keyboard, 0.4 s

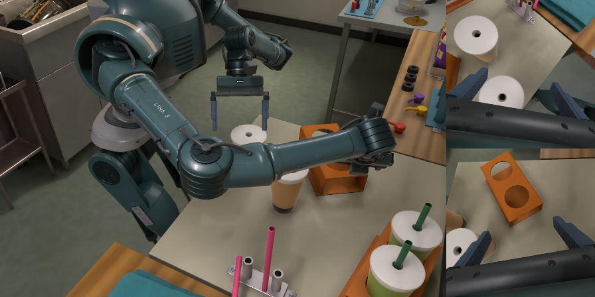R 290 585 664, 12 79 59, 98 -1 -19, 110. L 40 562 773, 1 82 -57, -100 0 -2, 110. Base. Camera 1531, 0 63 77, 100 0 0

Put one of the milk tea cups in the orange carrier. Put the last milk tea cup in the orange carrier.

R> a89 r13 s23 k1 q4 L> d29 f11 w44 e17
